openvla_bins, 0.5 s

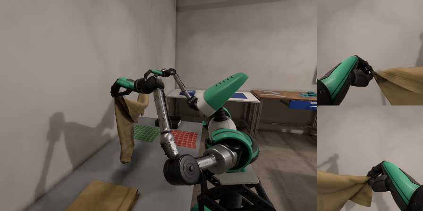R -94 -193 1214, -68 73 5, -70 -63 -35, 0, tips 14 51 120, 23 60 126, 5 53 123, -12 51 122, -28 53 109. L -193 -50 749, -62 60 51, 64 76 -11, 0, tips 16 -49 121, 22 -61 126, 5 -48 123, -12 -50 122, -27 -52 109. Base. Camera 681, -1 -96 -29

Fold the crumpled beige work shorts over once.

100 137 150 128 129 125 0 128 128 128 128 128 128 128 128 128 128 128 128 128 128 128 99 136 148 127 129 126 0 128 128 128 128 128 128 128 128 128 128 128 128 128 128 128 128 128 128
